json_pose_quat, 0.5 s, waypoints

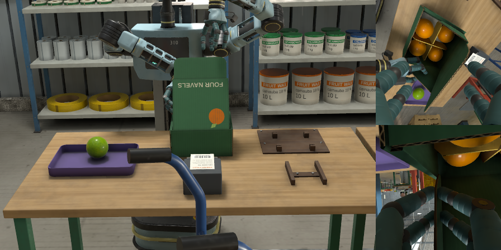R 520 92 151, 92 2 -38, 0 100 7, 0, tips 19 -9 130, 19 5 129, -19 8 130, -19 -6 129. L 438 232 363, 35 -6 -93, 79 55 26, 74, tips 19 45 131, 19 -45 131, -19 -45 131, -19 45 131. Base. Camera 2316 378 792, -92 -12 -36, -12 99 -3
{"right": {"position": [0.520, 0.092, 0.151], "rotation": [0.556, 0.020, 0.830, 0.026], "gripper": 0.000, "thumb": [0.019, -0.009, 0.130], "index": [0.019, 0.005, 0.129], "middle": [-0.019, 0.008, 0.130], "ring": [-0.019, -0.006, 0.129]}, "left": {"position": [0.438, 0.232, 0.363], "rotation": [0.171, 0.470, 0.864, 0.058], "gripper": 0.074, "thumb": [0.019, 0.045, 0.131], "index": [0.019, -0.045, 0.131], "middle": [-0.019, -0.045, 0.131], "ring": [-0.019, 0.045, 0.131]}, "base": [0.000, 0.000, 0.000]}

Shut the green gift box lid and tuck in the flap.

{"right": {"rotation": [0.556, 0.020, 0.831, 0.026], "thumb": [0.019, -0.003, 0.128], "index": [0.018, -0.007, 0.123], "middle": [-0.020, -0.003, 0.125], "ring": [-0.020, 0.006, 0.123]}, "left": {"position": [0.545, 0.207, 0.368], "rotation": [0.055, 0.657, 0.750, 0.053]}}
